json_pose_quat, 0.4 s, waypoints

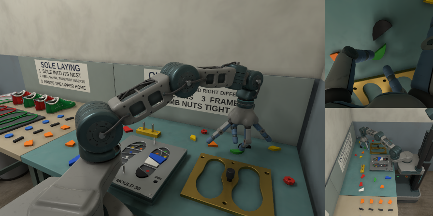R 628 -284 47, -1 0 -100, -86 -51 1, 34, tips 0 -27 158, 124 0 138, 0 26 157, -124 0 138. Base. Camera -133 -315 450, 84 42 -34, 44 -90 0
{"arm": {"position": [0.628, -0.284, 0.047], "rotation": [0.002, 0.868, -0.496, -0.007], "gripper": 0.034, "thumb": [0.000, -0.027, 0.158], "index": [0.124, 0.000, 0.138], "middle": [0.000, 0.026, 0.157], "ring": [-0.124, 0.000, 0.138]}, "base": [0.000, 0.000, 0.000]}

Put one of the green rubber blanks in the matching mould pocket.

{"arm": {"position": [0.631, -0.286, 0.035], "rotation": [0.000, 0.867, -0.499, -0.002], "middle": [0.000, 0.026, 0.158]}}
